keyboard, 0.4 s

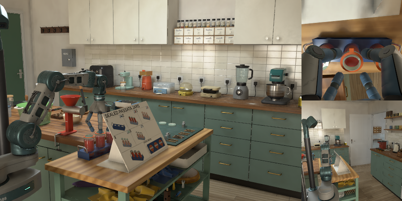R -274 443 1651, 0 100 0, -98 0 -19, 62, tips 0 -41 158, 41 0 158, 0 41 158, -40 0 158. Base. Camera 578, 0 17 99, 100 -1 0

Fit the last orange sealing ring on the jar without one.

> a3 r17 s4 x2 thumb 0 2 -1 index -2 0 -1 middle 0 -1 -1 ring 2 0 -1
